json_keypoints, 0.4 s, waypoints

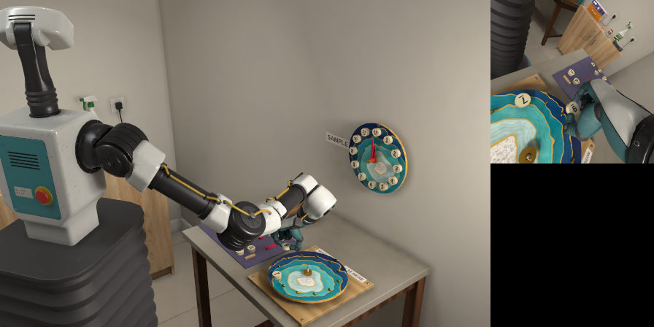R 380 -476 877, 1 1 -100, 28 96 1, 12, tips 17 28 106, 17 65 108, 7 45 63, -10 43 56, -22 42 51. Base. Camera -821 -797 1729, 85 32 -41, 34 -94 -4
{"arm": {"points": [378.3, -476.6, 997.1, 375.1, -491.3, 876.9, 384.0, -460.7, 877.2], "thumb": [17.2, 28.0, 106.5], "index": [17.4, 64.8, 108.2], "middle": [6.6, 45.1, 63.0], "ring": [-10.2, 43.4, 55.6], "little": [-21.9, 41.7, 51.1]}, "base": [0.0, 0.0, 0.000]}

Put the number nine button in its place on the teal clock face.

{"arm": {"points": [379.9, -479.9, 986.9, 378.6, -489.5, 866.9, 381.7, -469.7, 866.9], "thumb": [18.0, 38.8, 101.7], "index": [19.7, 53.3, 102.9], "middle": [6.6, 45.2, 63.0], "ring": [-10.4, 43.7, 55.3], "little": [-21.3, 40.9, 51.8]}, "base": [0.1, 0.1, 0.000]}
